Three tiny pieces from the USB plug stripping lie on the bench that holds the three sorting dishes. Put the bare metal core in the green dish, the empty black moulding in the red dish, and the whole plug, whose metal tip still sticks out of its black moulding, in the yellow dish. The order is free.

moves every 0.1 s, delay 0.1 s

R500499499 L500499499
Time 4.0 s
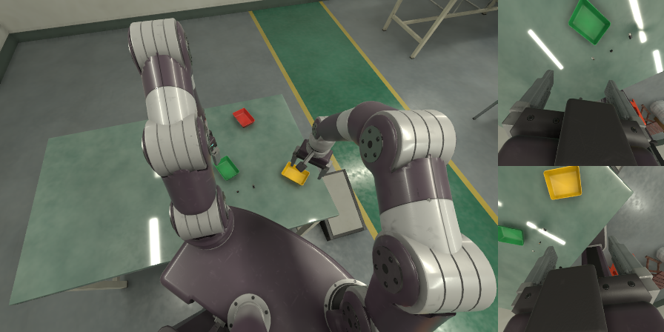C561 R553667342500600499586499449094e554558295 L459676361500600500586500449094e463552339

R500501499 L500501498
R500505498e500506500 L501505498e500506500
R501511498e500512500 L501510498e500512500
R501516498e500518500 L500516499e500518500
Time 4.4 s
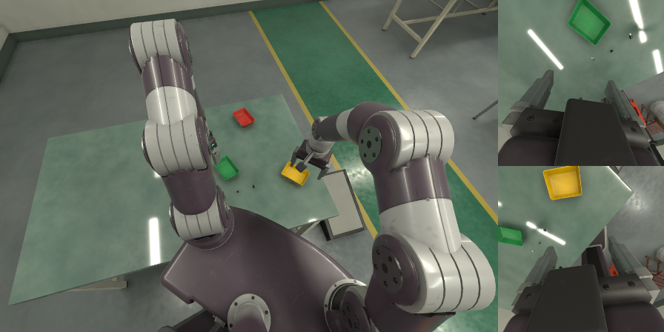C561 R553667342500600499586499449094e554558295 L460676361500600500586500449094e463552339

R501521499e500522501 L500521499e499522501
R500526499e500526502 L500526499e499527503
R500526499e500525502 L501525499e500526502
R500524499e500524501 L501524499e500524502
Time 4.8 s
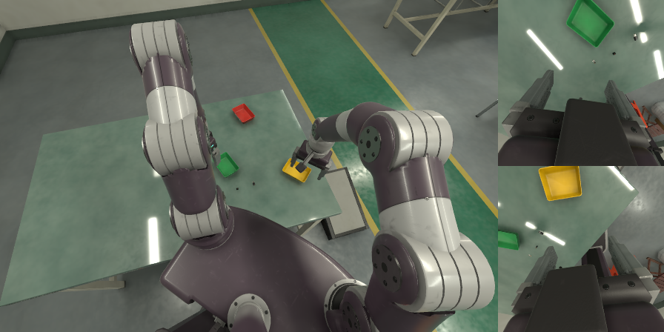C561 R553668342500600499586499449094e554559296 L459677361500600500586500449094e463553340

R500522499e500522500 L500522499e500523501
R500521498e500522500 L500521498e500522500
R500520498e500521499 L500519498e500521499
R501520499e500521500 L500519499e500521499
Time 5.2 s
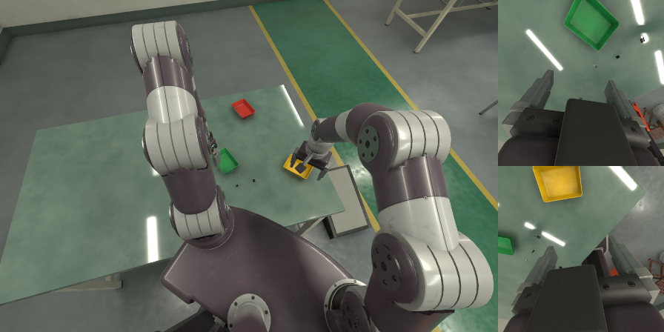C561 R553669342500600499586499449094e554559296 L459678361500600500586500449094e463553340

R501521499e500522500 L500521499e500522500
R500521499e500523500 L501522499e500523501
R500521499e500522500 L501521499e500522500
R500520499e500521500 L500520499e500521500
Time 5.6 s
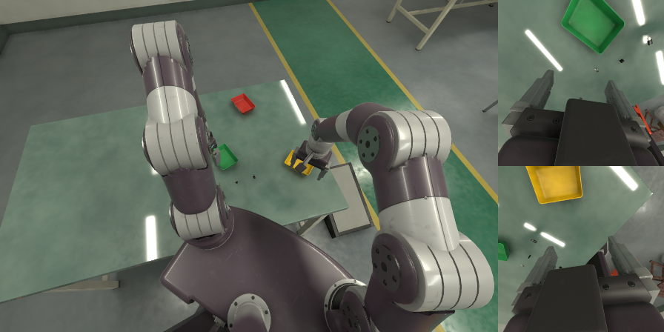C561 R553668342500600499586499449094e554559296 L460678361500600500586500449094e463553340

R501520498e500521500 L500519499e500521499
R500521499e500522500 L500520499e500522500
R500522499e500523500 L501521499e500522501
R500521499e500522500 L500521499e500522501
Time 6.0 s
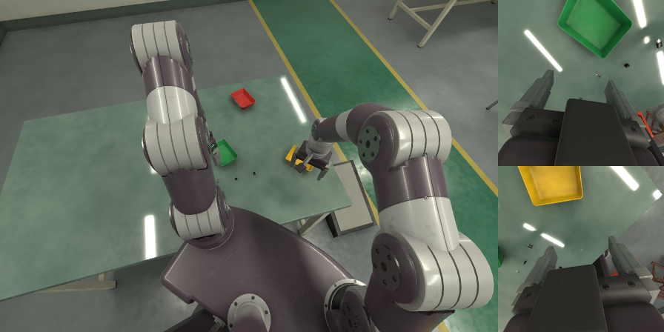C561 R553669342500600499586499449094e554559296 L459677361500600500586500449094e463553340

R501519499e500520499 L500519499e500521499
R501515498e500518498 L500515498e501518496
R500509498e500513497 L501509499e501512496
R500504499
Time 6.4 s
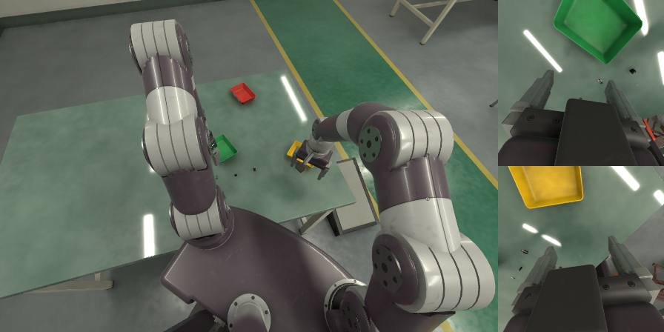C561 R553667342500600499586499449094e554557295 L459676361500600500586500449094e463552339

R500501499 L500500499
hold
hold
hold
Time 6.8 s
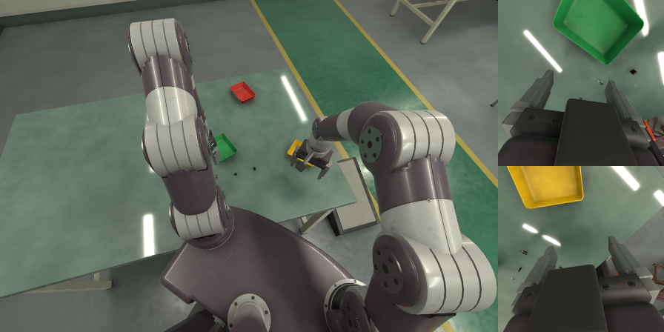C561 R553667342500600499586499449094e554558295 L459676361500600500586500449094e463552339

R495501500500497500460
R487504503500493500460
R477507506501488500460
R470509509501484500475
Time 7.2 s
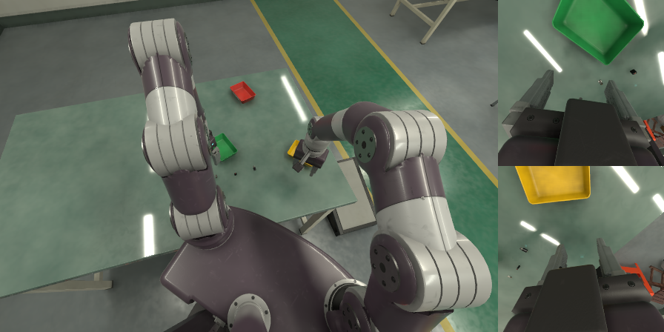C561 R548669343500600499591499458045e551560297 L459676361500600500586500449094e463552339

R465511510501482500500
R464511510500481501500
R464512510500480501500
R464512510501480501500
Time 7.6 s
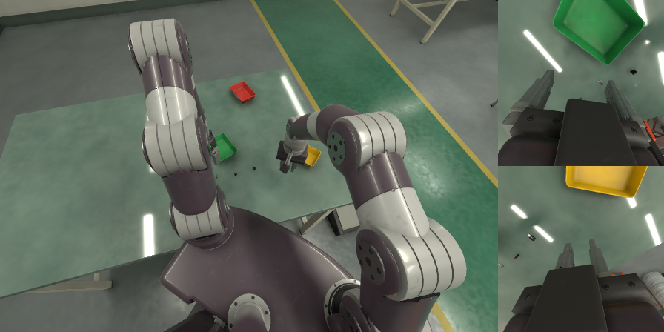C561 R533673348500600499599499483030e543566301 L459676361500600500586500449094e464552339

R463512510501481501500
R463511510501481500500
R464511511501481500500
R465513510501481501500
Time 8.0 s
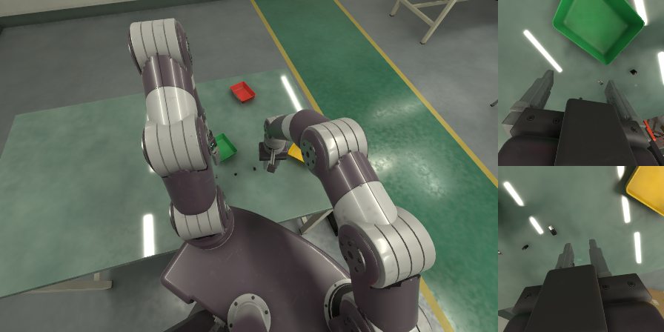C561 R518679353501600499599499511030e534574304 L460676361500600500586500449094e464552339

R469516509501485501500
R475517507501490501500
R485516504
R493513501
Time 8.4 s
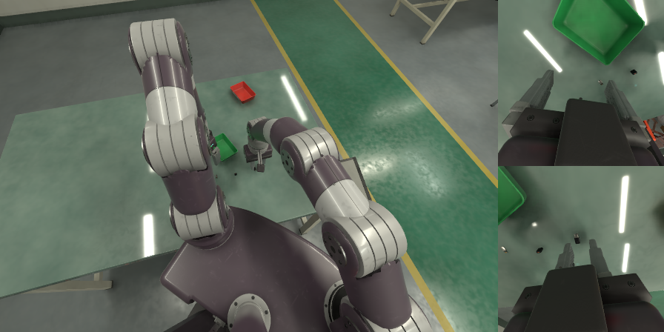C561 R508686356500600500596500526030e528584306 L460676361500600500586500449094e464552339

R498508500
hold
hold
hold
hold
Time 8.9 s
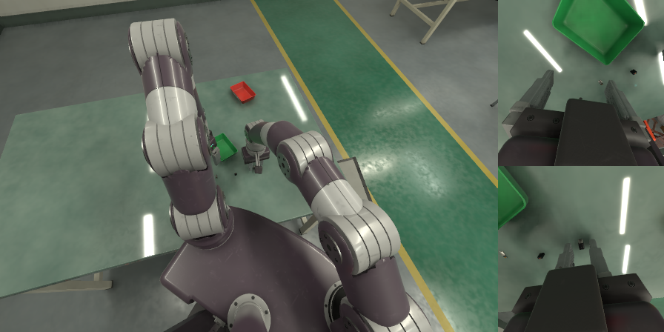C561 R507688356500600500596500526030e528586306 L460676361500600500586500449094e464552339

hold
R501498498
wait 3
R500500499
R501503499
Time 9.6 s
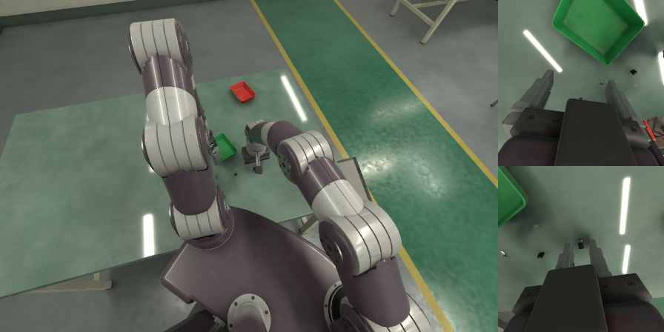C561 R508688356500600500597500526030e528585306 L460676361500600500586500449094e464552339

R501505499
R501505500
R500505500
R500505499
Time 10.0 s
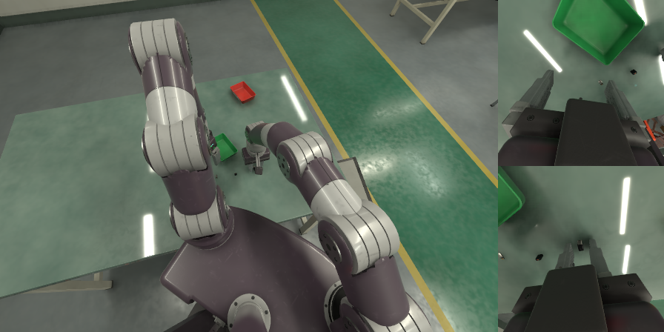C561 R508690357500600500596500526030e528588307 L460676361500600500586500449094e464552339

R500505499
R501505499
R500499499
hold
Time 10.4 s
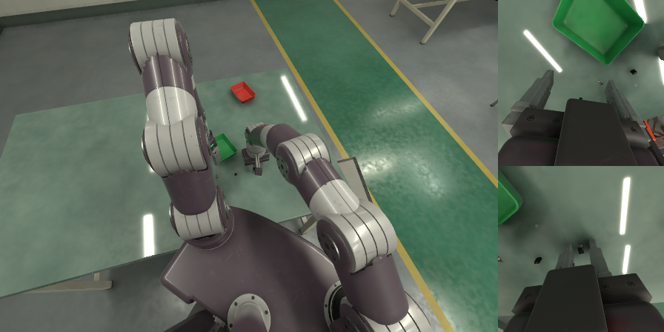C561 R508691357500600500597500526030e527589308 L460676362500600500586500449094e464552339

hold
R501499498
hold
hold
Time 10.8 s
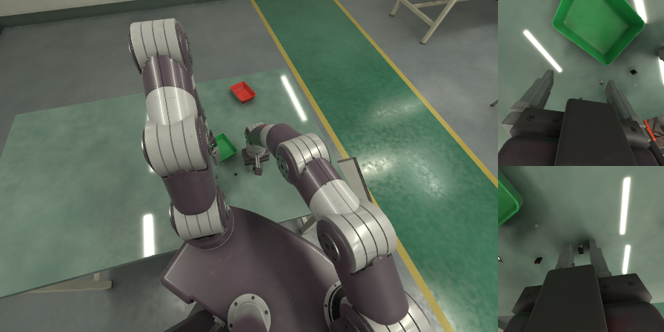C561 R508691356500600500597500526030e527588307 L460676361500600500586500449094e464552339

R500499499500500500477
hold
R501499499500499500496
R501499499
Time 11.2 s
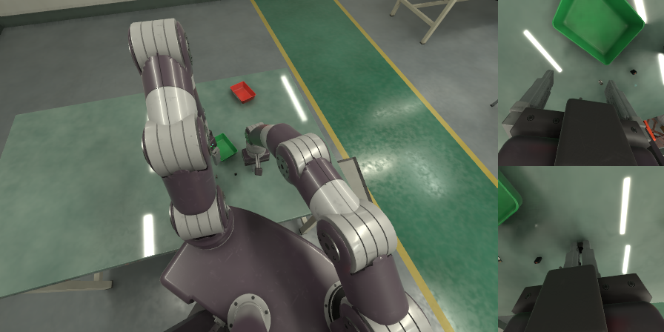C561 R508691356500600500596500526010e527588307 L460676361500600500586500449094e464552339

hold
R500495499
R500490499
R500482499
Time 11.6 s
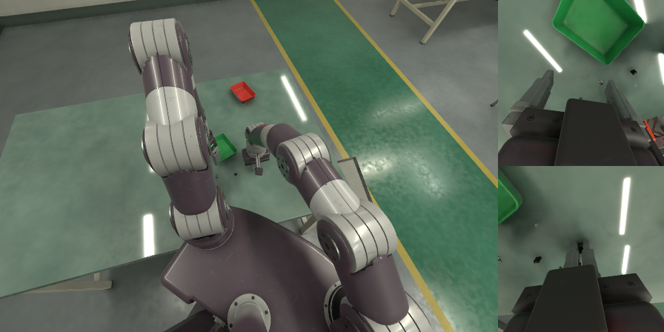C561 R508690356500600500596500527010e528587307 L460676361500600500586500449094e464552339

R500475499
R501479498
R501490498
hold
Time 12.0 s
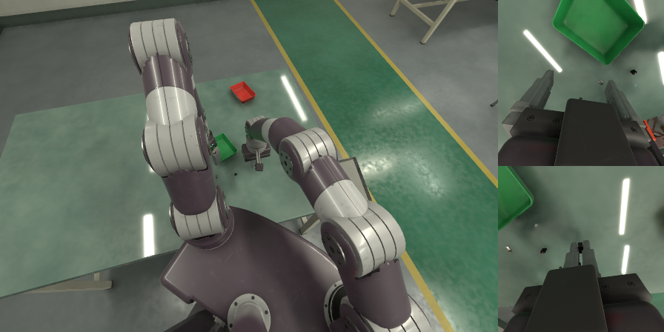C561 R508682356500600500596500527010e528582306 L460676361500600500586500449094e464552339

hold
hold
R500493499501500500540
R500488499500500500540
